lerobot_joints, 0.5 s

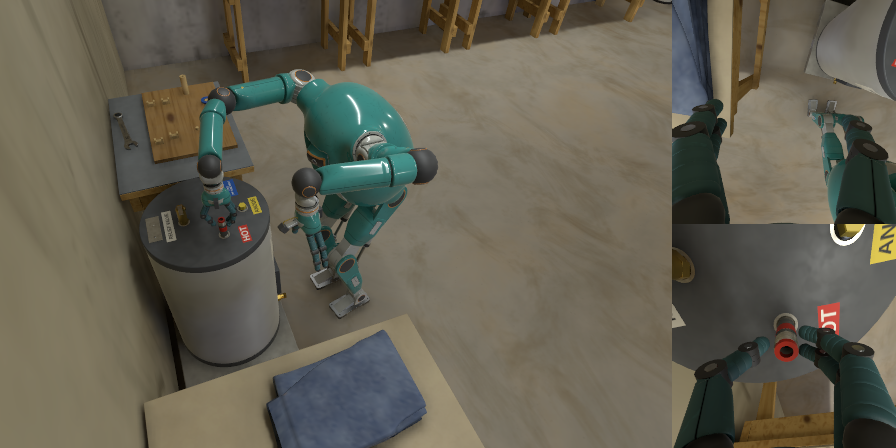R joints 127 26 -90 67 105 -81 -96, 555 62 865, 1 0 -100, -95 31 -1, 32, tips 0 -25 146, 12 24 147, -12 24 147. L joints 29 127 5 99 -55 90 -72, 424 428 1029, 0 0 -100, 0 -100 0, 126, tips 0 75 145, 12 -74 147, -12 -74 147. Torso joints 379. Base. Camera 819 1160 2001, -38 -57 -73, -85 52 3
{"right_j1.pos": 126.6, "right_j2.pos": 26.1, "right_j3.pos": -90.4, "right_j4.pos": 66.7, "right_j5.pos": 105.3, "right_j6.pos": -80.9, "right_j7.pos": -96.4, "right_grip.pos": 25, "right_thumb_x.pos": 0.0, "right_thumb_y.pos": -24.8, "right_thumb_z.pos": 145.8, "right_index_x.pos": 11.5, "right_index_y.pos": 24.1, "right_index_z.pos": 146.6, "right_middle_x.pos": -11.5, "right_middle_y.pos": 24.1, "right_middle_z.pos": 147.0, "left_j1.pos": 28.5, "left_j2.pos": 126.6, "left_j3.pos": 5.2, "left_j4.pos": 99.0, "left_j5.pos": -54.9, "left_j6.pos": 89.6, "left_j7.pos": -71.6, "left_grip.pos": 100, "left_thumb_x.pos": 0.0, "left_thumb_y.pos": 75.1, "left_thumb_z.pos": 145.4, "left_index_x.pos": 11.5, "left_index_y.pos": -74.1, "left_index_z.pos": 146.5, "left_middle_x.pos": -11.5, "left_middle_y.pos": -74.1, "left_middle_z.pos": 146.5, "t1.pos": 378.8, "forward.pos": 0.0, "left.pos": 0.0, "turn_left.pos": 0.0}

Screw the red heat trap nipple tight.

{"right_j1.pos": 124.1, "right_j2.pos": 25.5, "right_j3.pos": -85.8, "right_j4.pos": 65.8, "right_j5.pos": 101.5, "right_j6.pos": -83.9, "right_j7.pos": -159.4, "right_grip.pos": 17, "right_thumb_x.pos": 0.0, "right_thumb_y.pos": -15.2, "right_thumb_z.pos": 142.8, "right_index_x.pos": 11.5, "right_index_y.pos": 17.5, "right_index_z.pos": 145.1, "right_middle_x.pos": -11.5, "right_middle_y.pos": 16.5, "right_middle_z.pos": 144.6, "left_j1.pos": 28.5, "left_j2.pos": 126.6, "left_j3.pos": 5.2, "left_j4.pos": 98.9, "left_j5.pos": -54.9, "left_j6.pos": 89.6, "left_j7.pos": -71.6, "left_grip.pos": 100, "left_thumb_x.pos": 0.0, "left_thumb_y.pos": 75.1, "left_thumb_z.pos": 145.4, "left_index_x.pos": 11.5, "left_index_y.pos": -74.1, "left_index_z.pos": 146.5, "left_middle_x.pos": -11.5, "left_middle_y.pos": -74.1, "left_middle_z.pos": 146.5, "t1.pos": 379.0, "forward.pos": -0.1, "left.pos": 0.0, "turn_left.pos": 0.0}
